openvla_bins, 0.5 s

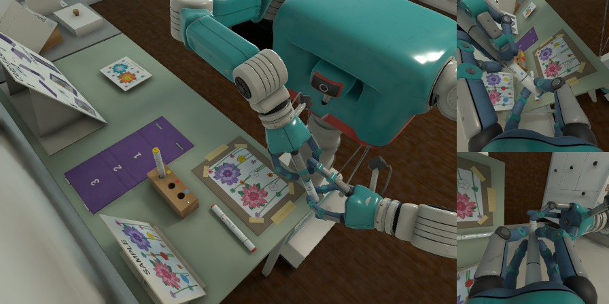R 147 39 593, 45 76 47, 7 49 -87, 20, tips 0 -17 123, 14 0 123, 0 16 123, -16 0 123. L 179 89 619, -73 -16 67, 59 -65 48, 9, tips 0 11 123, 98 0 106, 0 -12 124, -70 0 125. Base. Camera 740, 3 -60 -80

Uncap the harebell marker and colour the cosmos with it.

128 128 128 128 128 128 0 128 148 116 105 128 108 128 101 108 156 128 107 128 128 128 128 128 128 0 128 128 128 128 128 128 128 128 128 128 128 128 128 128 128
